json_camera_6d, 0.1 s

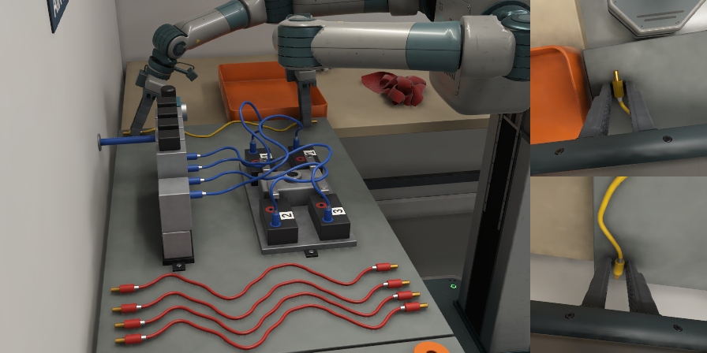R -344 -126 1736, -41 83 38, 14 47 -87, 24. L 111 -156 1795, 9 86 49, 15 48 -86, 24. Base. Camera 1583, 0 -88 -48
{"right": {"position": [-0.344, -0.126, 1.736], "rotation": [0.899, 0.306, 0.314, 0.142, 0.475, -0.868], "gripper": 0.024}, "left": {"position": [0.111, -0.156, 1.795], "rotation": [0.984, -0.152, 0.088, 0.151, 0.479, -0.865], "gripper": 0.024}, "base": [0.000, 0.000, 0.000]}

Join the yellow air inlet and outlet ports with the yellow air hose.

{"right": {"position": [-0.344, -0.124, 1.737], "rotation": [0.898, 0.308, 0.315, 0.142, 0.475, -0.868], "gripper": 0.024}, "left": {"position": [0.111, -0.154, 1.796], "rotation": [0.984, -0.153, 0.088, 0.151, 0.478, -0.865], "gripper": 0.024}, "base": [0.000, 0.000, 0.000]}
